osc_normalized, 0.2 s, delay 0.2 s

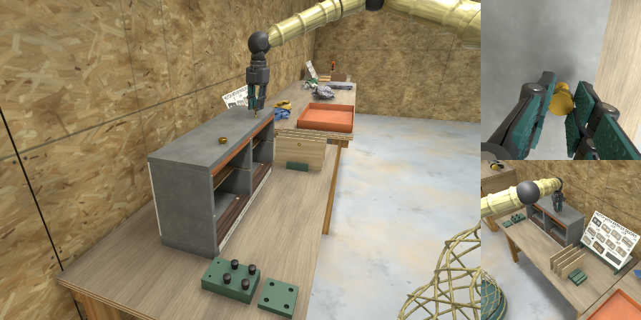R 820 -443 374, 4 0 -100, -93 38 -4, 22. Base. Camera 700 654 632, 15 -90 -42, -99 -16 -1

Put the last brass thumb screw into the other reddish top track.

[0.000, 0.000, 0.000, 0.000, 0.000, 0.000, 1.00, 0.000, 0.000, 0.000]
